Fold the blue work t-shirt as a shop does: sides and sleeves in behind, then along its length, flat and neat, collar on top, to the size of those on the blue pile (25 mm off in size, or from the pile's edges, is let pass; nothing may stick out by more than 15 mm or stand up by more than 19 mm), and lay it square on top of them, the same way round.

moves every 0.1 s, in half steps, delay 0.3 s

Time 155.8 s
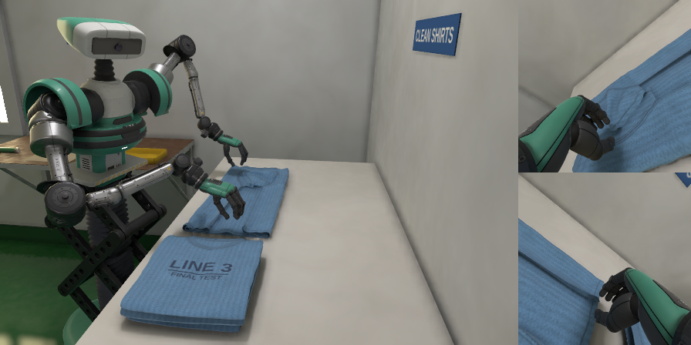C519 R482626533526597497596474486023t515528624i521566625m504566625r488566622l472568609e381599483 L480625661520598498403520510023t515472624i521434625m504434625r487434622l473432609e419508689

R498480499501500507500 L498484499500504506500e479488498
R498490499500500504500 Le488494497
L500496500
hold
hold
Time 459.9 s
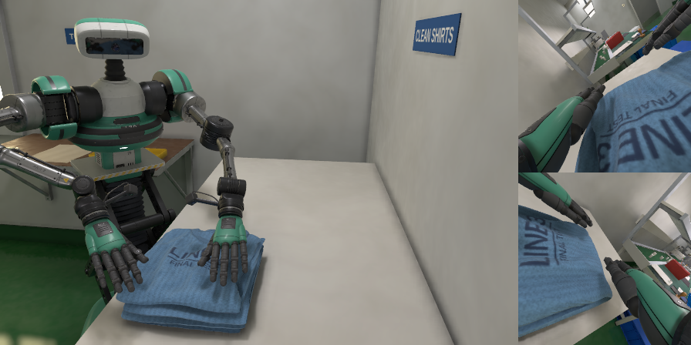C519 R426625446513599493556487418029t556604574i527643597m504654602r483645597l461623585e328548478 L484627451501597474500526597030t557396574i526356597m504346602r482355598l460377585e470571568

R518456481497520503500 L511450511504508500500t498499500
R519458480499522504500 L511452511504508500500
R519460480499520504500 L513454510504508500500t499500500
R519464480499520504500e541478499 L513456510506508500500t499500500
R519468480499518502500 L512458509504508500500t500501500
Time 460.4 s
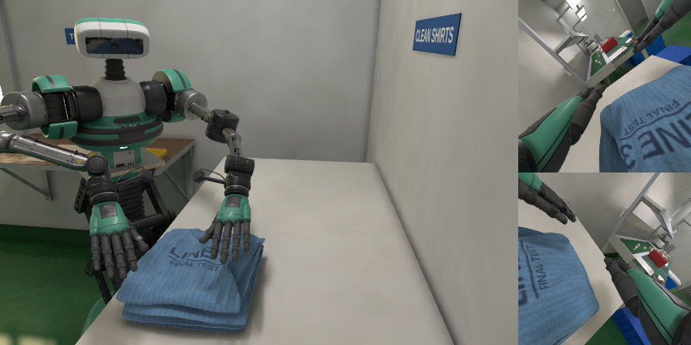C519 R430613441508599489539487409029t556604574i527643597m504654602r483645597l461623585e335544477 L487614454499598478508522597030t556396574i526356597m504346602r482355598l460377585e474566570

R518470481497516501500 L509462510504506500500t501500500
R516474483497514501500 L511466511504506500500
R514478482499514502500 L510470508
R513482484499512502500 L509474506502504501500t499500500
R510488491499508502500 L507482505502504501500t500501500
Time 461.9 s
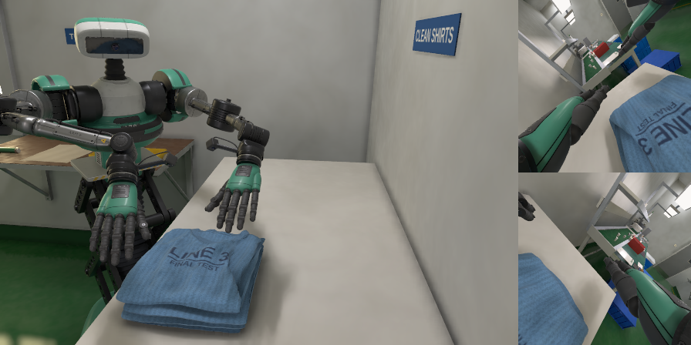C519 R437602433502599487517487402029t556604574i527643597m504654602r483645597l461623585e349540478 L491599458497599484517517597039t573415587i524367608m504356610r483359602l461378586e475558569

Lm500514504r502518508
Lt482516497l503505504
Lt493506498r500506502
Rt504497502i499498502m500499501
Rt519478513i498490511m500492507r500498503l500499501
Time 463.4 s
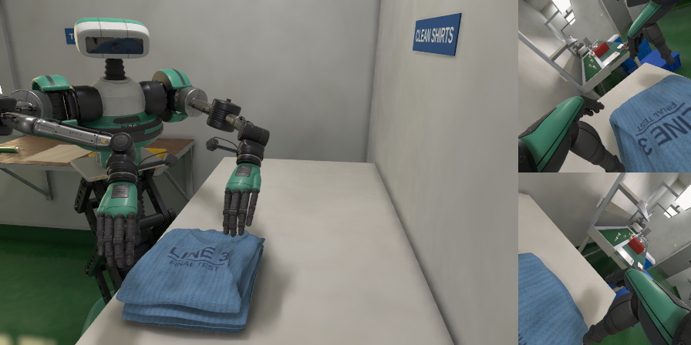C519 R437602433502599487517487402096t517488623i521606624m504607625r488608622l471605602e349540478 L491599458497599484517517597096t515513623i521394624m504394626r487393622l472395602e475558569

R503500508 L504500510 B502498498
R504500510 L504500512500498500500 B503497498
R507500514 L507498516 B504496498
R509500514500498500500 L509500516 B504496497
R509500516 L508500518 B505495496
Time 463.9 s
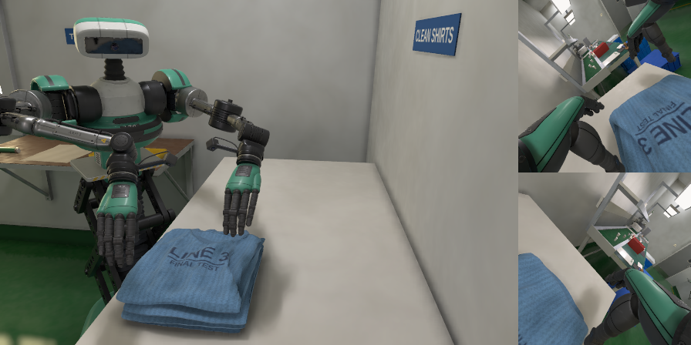C519 R437601433502599487516487402096t515487623i521606624m504606625r488607622l472605602e349540477 L491599458497599484517517597096t515513623i521394624m504394626r487393622l472395602e477559570

R512498520500498500500 L508498523500498500500 B506494496
R513498522500498500500 L511498526 B506493496
R514500525500498500500 L510500528500498500500 B506493495
R515498527500498500500 L512500530 B507492494
R515498527500498500500e512492503 L513500533500498500500 B508492494
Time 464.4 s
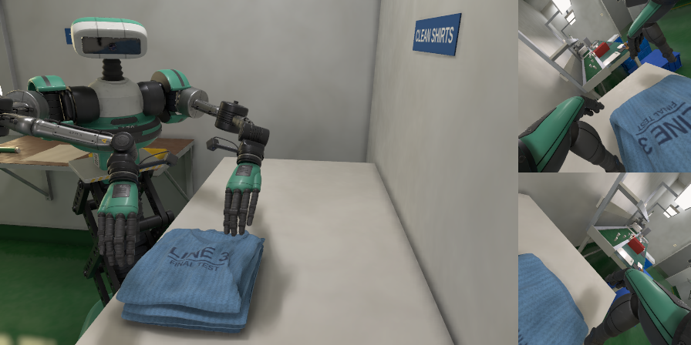C519 R438601433502599487517487402096t515488623i521606624m504606625r488607622l472605602e349540473 L491599458497599483517517597096t515513623i521394624m504394626r487393622l472395602e482561571

R517500528500496500500 L514500534 B509491494
R518500531 L516500536502498501500 B509491494
R519500533500498500500 L517500539502496501500 B509490493
R518500535500498500500 L516500541 B510490493
R519498538500496500500 L517500543500498500500 B510489493
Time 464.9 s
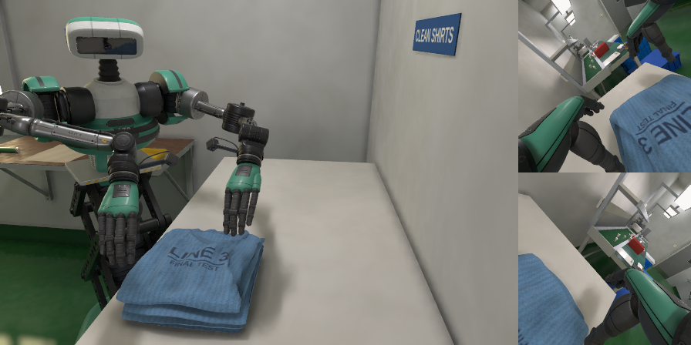C519 R438601433502599486517486402096t515488623i521606624m504606625r488607622l472605602e348539468 L492599458497599483517517597096t515513623i521394624m504394626r487393622l472395602e487562572

R519500538500496500500 L519498544500496500500 B511488492
R521500539500496500500e520494504 L518500546 B511488492
R522498541e522492504 L516498545500498500500e522494548 B512488492
R523500539500498500500e524494505 L520500547501496503500 B511488492
R524498542500496500500 L521496549 B512487491
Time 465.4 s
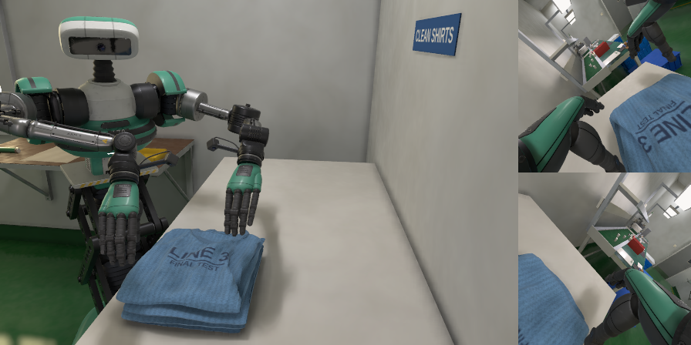C519 R438601434502599486517486402096t515488623i521606624m504606625r488607622l472605602e349538462 L492599458498599483517517597096t515513623i521394624m504394626r487393622l472395602e492563573

R523500544500496500500 L519500551500496500500 B512487491
R523500544500496500500 L519500551 B512487491
R524500542502496501500 L521500549502496501500 B512487491
R523498544502496501500 L523500550 B512487491
R523498544500496500500 L520500551500496500500 B512487491
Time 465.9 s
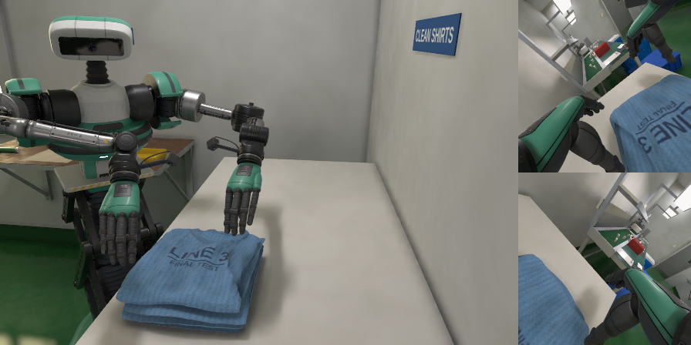C519 R438602434502599486517486402096t515488623i521606624m504606625r488607622l472605602e350538455 L492599459497599483517517597096t515513623i521394624m504394626r487393622l472395602e494562573

R523500544500496500500e525492508 L520500551500496500500 B512487491
R523498546500496500500 L520498551 B512487491
R523498544500496500500 L519500549502498501500 B512487492
R524500542 L519500549502496501500 B512487492
R524500542500496500500 L520498547500496500500 B512487492
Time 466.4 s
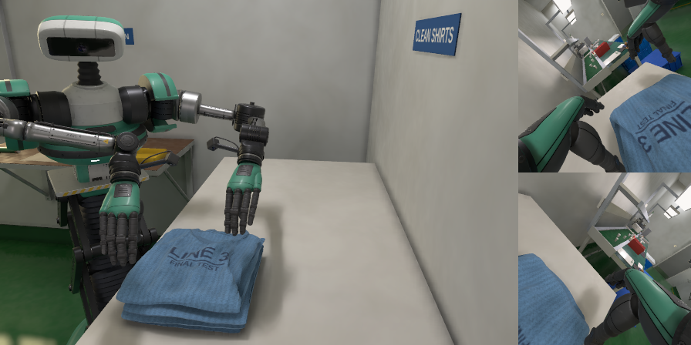C519 R438601434502599486517486402096t515488623i521606624m504606625r488607622l472605602e351537449 L492599459497599483517517597096t515513623i521394624m504394626r487393622l472395602e495562574

R522498541500496500500 L520498547500496500500 B512488491
R522498541501496498500 L518500546 B512488491
R520500540 L518500546502498501500 B511488492
R519500538500496500500 L519500544500496500500 B510489493
R520498536e525492512 L517498543500496500500 B510489493
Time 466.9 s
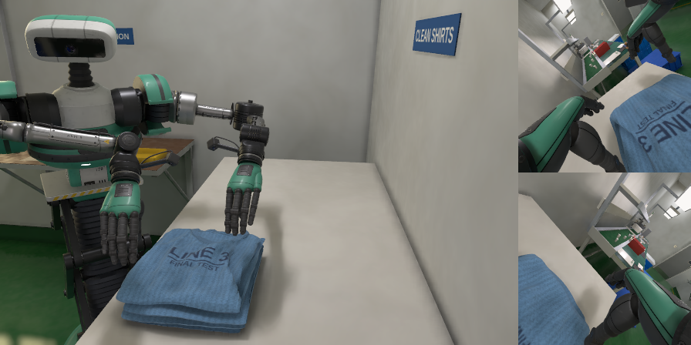C519 R438601434502599486517486402096t515488623i521606624m504606625r488607622l472605602e352538443 L492599459497599483517517597096t515513623i521394624m504394626r487393622l472395602e494560573

R520498536500498500500 L517498543 B510489492
R518498535500498500500 L517498539500498500500 B510490493
R515502532500496500500 L514504536502498501500 B509491494
R517500528 L514500534500496500500 B509491494
R517500528500498500500 L514500534 B508491494
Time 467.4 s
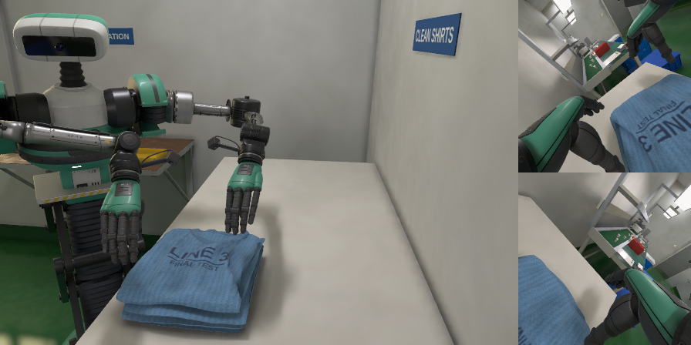C519 R438601434502599486517486402096t515488623i521606624m504606625r488607622l472605602e354537438 L492599459497599483517517597096t515513623i521394624m504394626r487393622l472395602e491557574

R513498527500498500500 L512498530500498500500 B507492494
R511498526 L510498528 B506493495
R512498524500498500500 L509498525502498501500 B506493496
R513500520 L510500523 B506494496
R510500517500498500500 L509500521500498500500 B505495496
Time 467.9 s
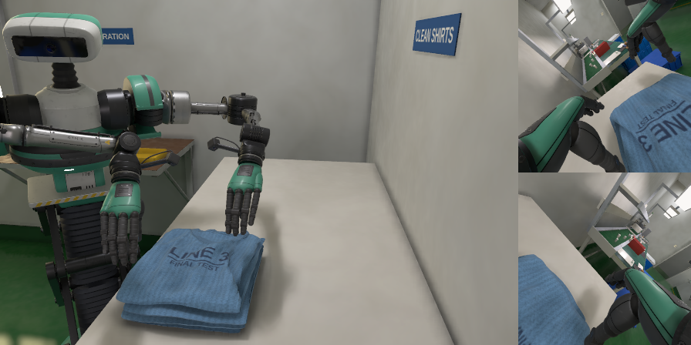C519 R438601434502599486517486402096t515488623i521606624m504606625r488607622l472605602e355538435 L492599459497599483517517597096t515513623i521394624m504394626r487393622l472395602e489554573

R507500514 L506500517 B505496497
R507498514500498500500 L507498516 B504496498
R504498510 L504498512 B503497498
R503498508 L503500510 B502497498
R501498507 L501500507
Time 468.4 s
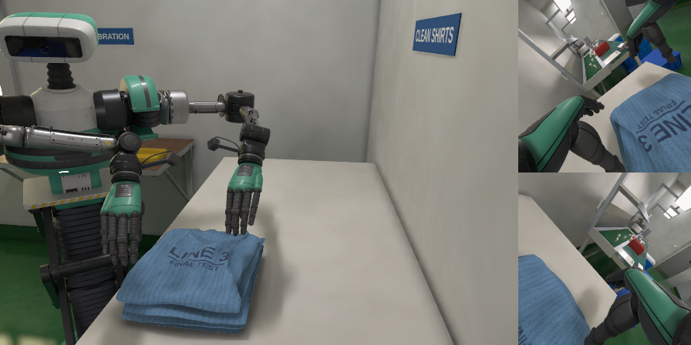C519 R439602434502599486518486403096t515488623i521606624m504606625r488607622l472605602e356539433 L492599459497599483517517597096t515513623i521394624m504394626r487393622l472395602e487552573

hold
hold
hold
R498502499503502499500t500505501i500492501m500494500r500494500l500496502 L499500493502500501500t500495501i500505501m500505499r500506500l500504502
R496504499t500511501i500486501m500488500r500489500l501492504 L496500483504500501500t500489501i500511501m500511499r500511500l500508504
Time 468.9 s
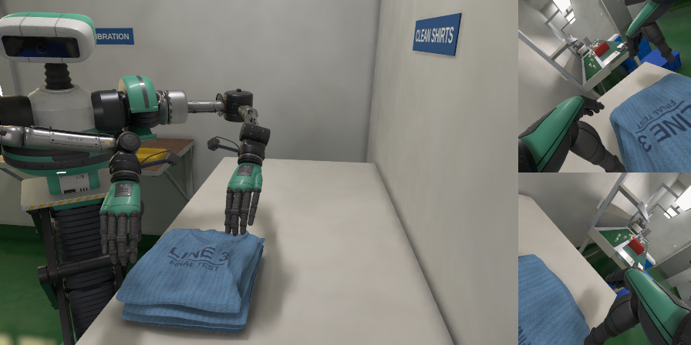C519 R438601434502599486517486403096t515488623i521606624m504606625r488607622l472605602e356539433 L492599459497599484517517597096t515513623i521394624m504394626r487393622l472395602e486551573

R494504498505504498500t500511501i500486500m500487500r500488500l500492504 L493500475504500500500t500488501i500512501m500512500r500511500l500508504
R494506498505504498500t500513500i500489500m500487500r500488500 L493502474506500500500t500487501i500512500m500513501r500511500
R494508500505506498500t500513500i500488500m500487500r500488500l500495502 L494502472506502500500t500487500i500511500m500513501r500511500l501505503
R494510500505506498500t500512500i500487500m500488500r500488500l501491503 L495502470507502503500t500488500i500511500m500512500r500511500l501509503
R496508500506506496500t500513500i500489500m500488500r500488500l501487502 L492502467507502503500t500489500i500511500m500512500r500511500l501510503
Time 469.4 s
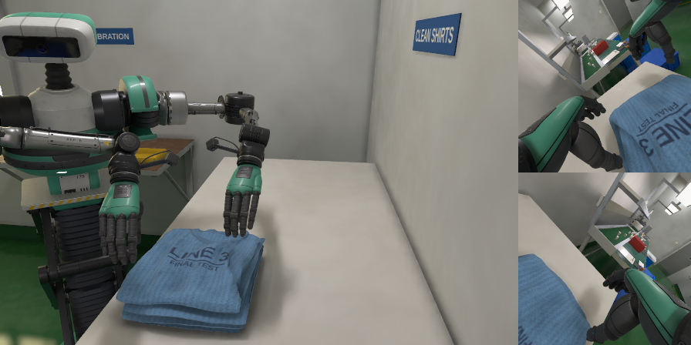C519 R438602434503599489515489402075t515500624i521589625m504592625r488593622l472596606e355540432 L491599455497599487517513598077t515499624i521408626m504407625r487406622l472404606e488554567

R496510499508506497500t500510500i500495500m500495500r500495500l500485501 L491504464508500501500t500499500i501500500m500501500l500510501
R496512499508506497500t500503500i500498500m500495500r500495500l500494500 L491506462508500501500t500491499i500504499m500502499r500507500l499507499
R494512498508506497500t500502500i500499500r500497500l500496500 L491506462508502501500t500501500i500503500m499503500r500502500l499499499
R496512499508508497500t500501500i500497500m500499500r500497500 L491508462508502501500t500497500i500505500r500503500l500497499
R496512499508508497500t500511498i500493499m500498499 L490508460508502501500t500499500i500501500m499500500l500503500
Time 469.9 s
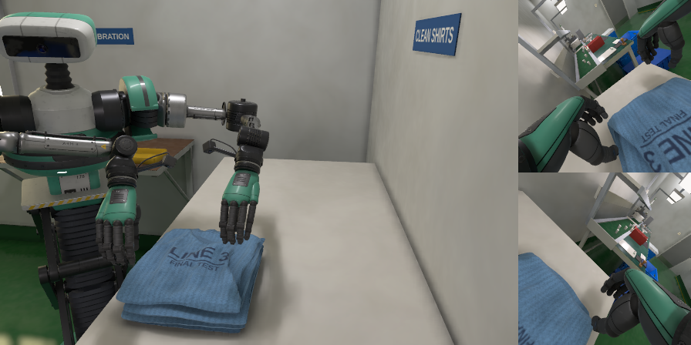C519 R437605434505600495509494401045t515517624i521576625m504578625r488579622l473579609e353542431 L489600446494600494518507598052t515487624i521419625m504419625r488421622l473420610e490558556

R498512499509508495500t500501500i500499500m499500500 L490510460510500502500t501483498i500507499m500503499
R498512499509506495500i500502500m499499500 L492510460510500502500t500499500i500502500m500502500l500500499
R496512499508506497500m500500501 L491514462508502501500t500496500i500503500m501503500l500501500
R496512499508508497500i500502500 L491516464508502501500t499506501i500498501l500501500
R498512499508508497500 L492518467508500501500
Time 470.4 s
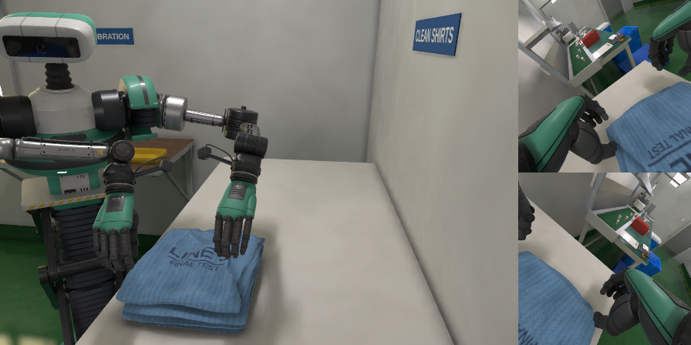C519 R436609434509600502503502400039t515520624i521573625m504575625r488576622l473578609e352545430 L487603436492600503519498598035t516476624i521427625m504424625r488424622l472421609e489561541

R498512499508506497500 L493518469508500501500
R498510499508506497500 L493520474508502501500m500499500
R498510499508506497500 L496522479506502500500
R500508500505504498500 L496522483506500500500
R500508500505504498500 L498522488506500500500
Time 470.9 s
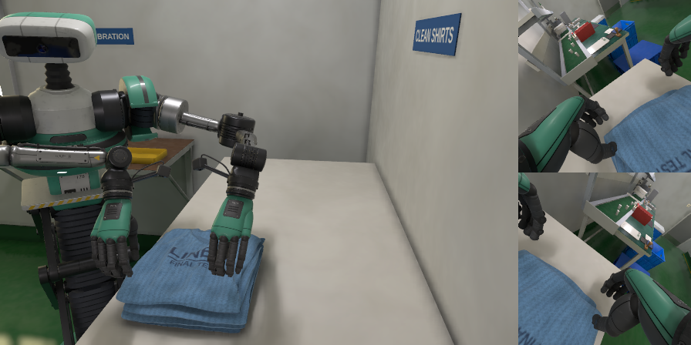C519 R436612433512599508496509400041t515519624i521575625m504575625r488576622l473578609e350548429 L485608428490599511520491597041t515481625i521425626m504425625r488424622l472422609e487563529

R500506500505504498500 L499520493504500501500
R498506499503504497500 L500518496504500501500
L499510497
hold
L500500500
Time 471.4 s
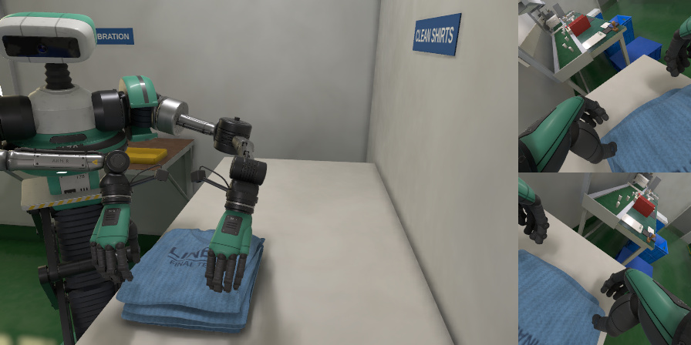C519 R436614433515598513493514401041t515519624i521575625m504575625r488576622l473578609e349550429 L485614425489598516521486597042t515481625i521425626m504424625r488424622l472422609e484565523

hold
R500500500
R500504500 L500502500
R500506500502500501500 L500506500
R500508500e502498501 L500510500
R500510500 L498512499
R498510499 L498512499
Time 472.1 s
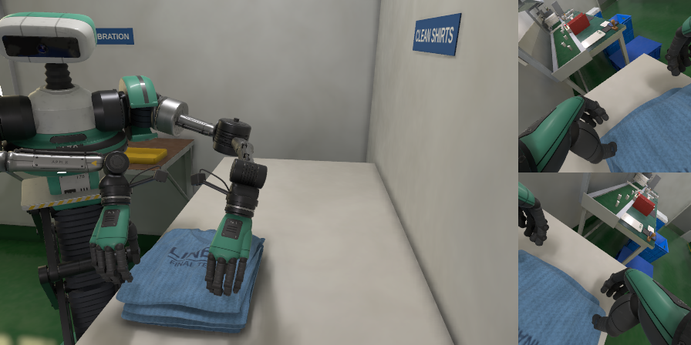C519 R436615433515598513493514401041t515519624i521575625m504575625r488576622l473578609e349551429 L485615425489598516521486597042t515481625i521425626m504424625r488424622l472422609e484565523

R498510499502500501500 L498510499
R498510499 L501510498e500496496
R499510502 L501510498
R499510502501500498500 L500510500
R500512500503500499500 L498512499
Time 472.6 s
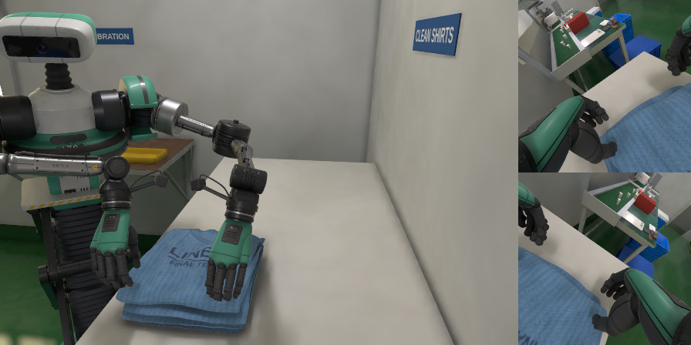C519 R435617433515598514493515401041t515519624i521575625m504575625r488576622l473578609e349551429 L485618425489598516521486597042t515481625i521425626m504424625r488424622l472422609e484566522

R501510498 L498512499
R500510500 L499512497
R498510499 L500510500
R498512499 L500510500501500498500
R500510500502500501500 L500510500
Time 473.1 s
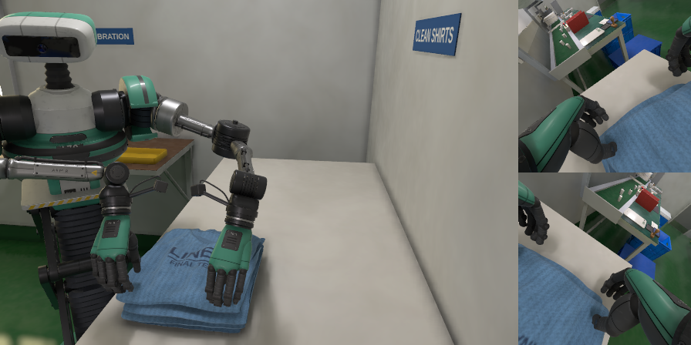C519 R436620433515598515493517402041t515519624i521575625m504575625r488576622l473578609e349553429 L485621424489598516521486597042t515481625i521425626m504424625r488424622l472422609e483567522

R500510500 L499512497
R500510500503500499500 L500512500
R500512500 L500512500502502501500
R500510500 L500510500
R499510502 L498510499
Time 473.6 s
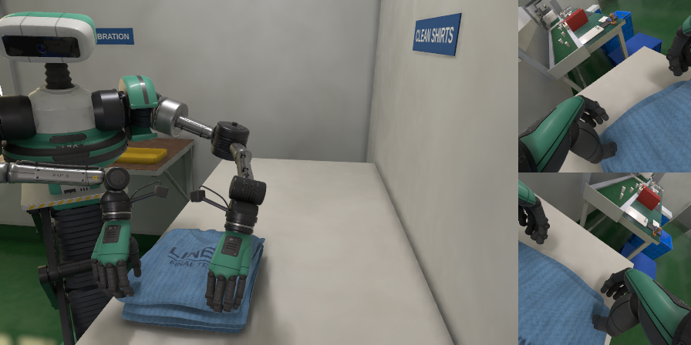C519 R435623433515598516493517402041t515519624i521575625m504575625r488576622l473578609e349555429 L485624424490598517521486597042t515481625i521425626m504424625r488424622l472422609e483568521

R497510501502500501500 L498512499
R500510500 L500512500
R501510498 L500510500
R500510500 L501510498
R498510499503500499500 L501510498
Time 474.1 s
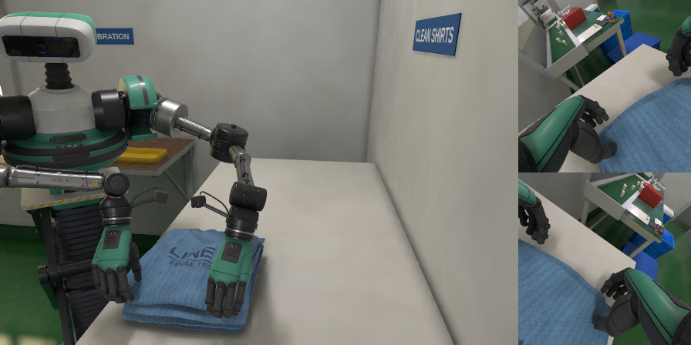C519 R435626433515597518493519402041t515519624i521575625m504575625r488576622l473578609e349556429 L484627424490598518522485596042t515481625i521425626m504424625r488424622l472422609e482569520

R498510499 L500510500
R500510500 L498512499
R500510500 L498512499
R500510500 L500512500
R500510500502500501500 L500510500t500499499
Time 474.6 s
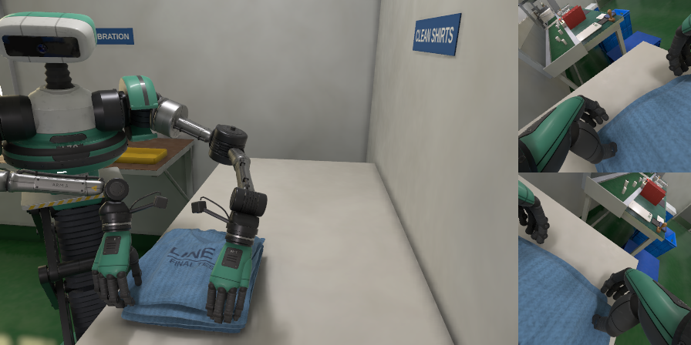C519 R435629433515597519493520402041t515518624i521575625m504575625r488576622l473578609e349558429 L485630424490598518522485596042t515482625i521425626m504424625r488424622l472422609e481570519

Re502496501
hold
Lt500498500
R500500500
Rt500502500i500499500m500498500r500498500l500498500 L500502500t500497500i500504499m500502500r500503500l500501500
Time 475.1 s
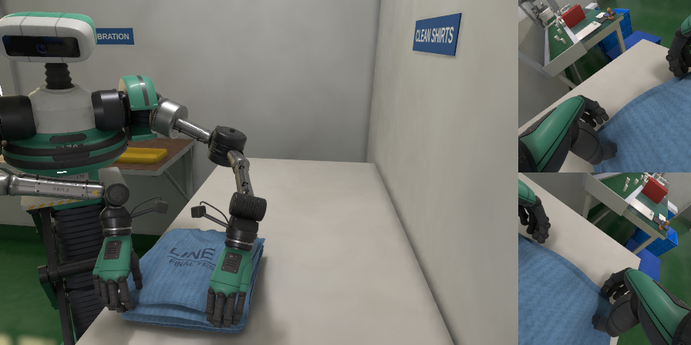C519 R435631433515597520493521403042t515518624i521575625m504575625r488576622l473578609e349558429 L484632423490598518522485596043t515483624i521425626m504424625r488424622l472422609e481571519

R499502502t500505500i500496500m500495500r500495500l500495500 L502504501510498497500t500495500i500507499m500505500r500506500l500504500
R500506504503502499500m500495500r500495500l500495500 L501508503517498496500i500506500
R500506504505502498500t500505500i500496500m500495500r500495500l500495500 L499506502517500496500i500504500m500505500r500506500l500504500
R500504504t500504500i500496500m500495500r500495500l500495500 L500506504512500496500t500496500i500504500m500505500r500506500l500504500
R500502504t500504500i500496500m500495500r500495500l500495500 L502504505510500497500i500505500m500505500r500506500l500505500
R501500507t500505500i500496500m500494500r500495500l500495500 L501502507t499495500m500505500r500506500l500505500
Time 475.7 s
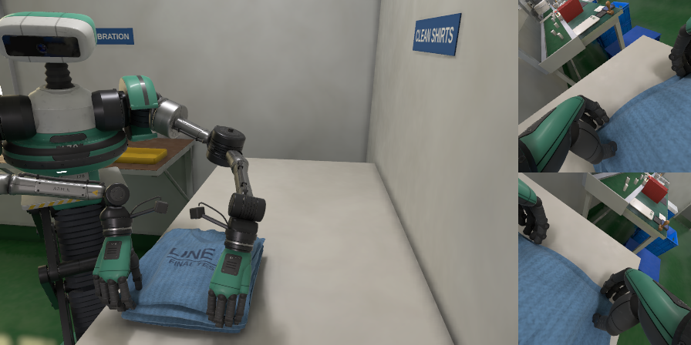C519 R435632434516597521492522403034t515522624i521571625m504571625r488571622l473573609e349559429 L485633424491596525520477595035t516480624i521431625m504429625r488429622l472426609e479570515

R501498509497500501500t499505500i500496500m500494500r500495500l500495500 L501500507500500500500t499495500i500505500m500505500r500506500l500505500
R501496509493500501500t499506499i500496500m500494499r500495500l500495500 L503498510493500501500t499495500i500505500m500505500r500506500l500506500
R503496510487500501500t500506499i500496500m500493499r500495500l500495500 L503496510486500503500t500494500i500506500m500505500r500506499l500506500
R502494512480500501500t500506500i500496500m500494499r500495500l500495500 L502496512479500504500t500494500i500506500m500505500r500506499l500506500
R504494512476500501500i500496500m500494499r500495500l500495500 L504496512475500507500t500493500i500506500m500505500r500506500l500506500
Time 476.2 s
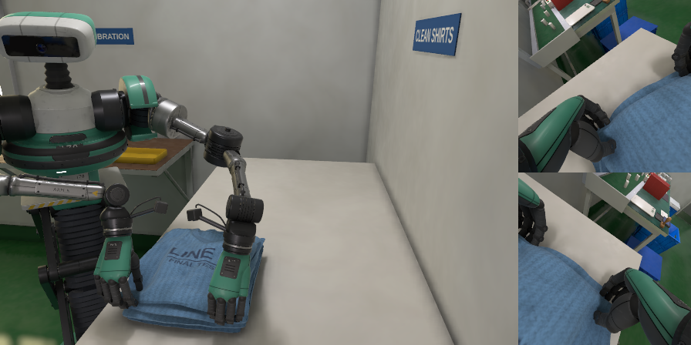C519 R435632435516597521492522403023t515526625i521565625m504564626r488564622l472565609e350559430 L485633426493595530520472594025t515476625i521437626m504436625r488438622l472433609e480570515

R502494512475500503500t500504500i500495500m500494499r500495500l500495500 L504496512473500509500t500493500i500507500m500505500r500505500l501506500
R502496512477500504500t500506500i500495500m500495500r500495500l500495500 L502496512471500508500t500492499i500508499m500505500r500505500l501506500
R500496511477500504500t500506500i500495500m500495500r500494500l500495500 L502496512471500508500t500491499i500510498m500506499r500506500l500506500
R501496507480500501500t499506500i500495500m500495500r500494500l500495500 L503496510476500506500t500493499i500509497m500506499r500506500l500506500
R502498505487500501500t499507500i500494500m500494500r500494499l500495500 L501498507481500505500t500497499i500508498m500506499l500506500e508502533
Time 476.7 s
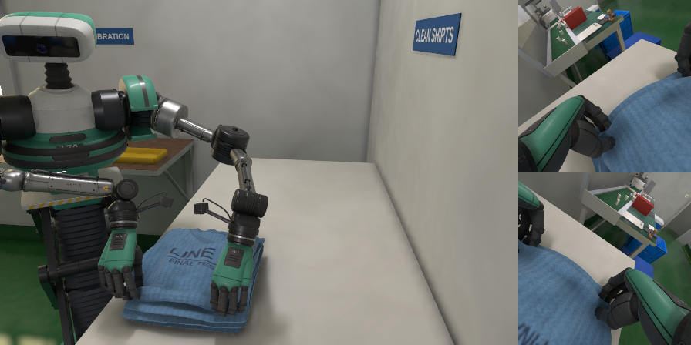C519 R436630437514599502492504400011t515532625i521559625m504557625r488556622l472558609e356557432 L485631427488599511521492597013t515471625i521443627m504443626r487447622l472443610e484572528

Rt499508499i500493499m500494499r500495499l501495500e509492504 L501500503i499503499m500505500
R500500500t499509499i500492499m500493499 Lm500506500
Rt499507498m500496498 L500500500t501483496i498508497m500503498
R500500500500500500500t501520493i499490496m501494496r500499500 Lt503470490i498515494m500505496
R500498500t502533486i498483493m501490494 L500498500t504460482i498521490m501509494
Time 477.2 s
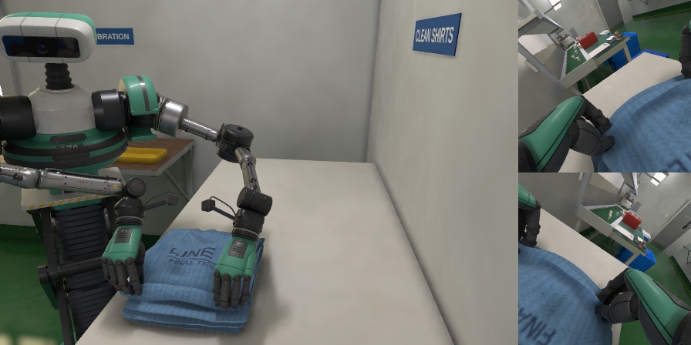C519 R436630438513599490492491401003t516535626i521555627m504552627r488548622l472550609e359556434 L486630428485599495521508597007t515470625i522448626m504449626r487452622l472451610e485573535

R501494498t504543479i498478490m501487493 L500496500i499522490m501510494
R499492497m501486493 L501492498t505464482
R499490497 L501488498t504464482m499511494
R499488497i499476489 L501486498
R500488496 L499486497t504464482i498523489m500512494
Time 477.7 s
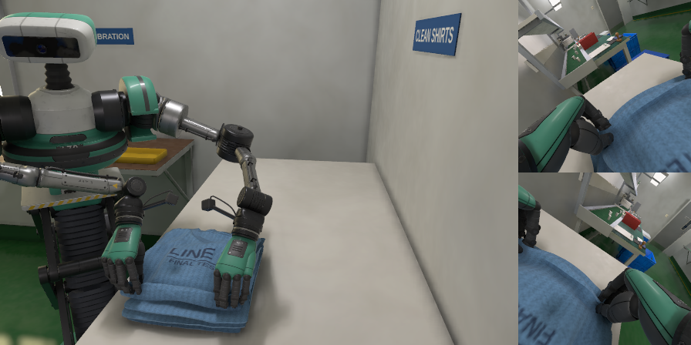C519 R436629438513599490492491401000t515538626i520555627m501552626r487547622l473549609e359556434 L485630428484599495521508597002t516465625i521448626m505448626r487452622l472452610e486573535

R500488496 L499488497t505463482
R501490498 L499490497
L501494498m504512494
hold
hold
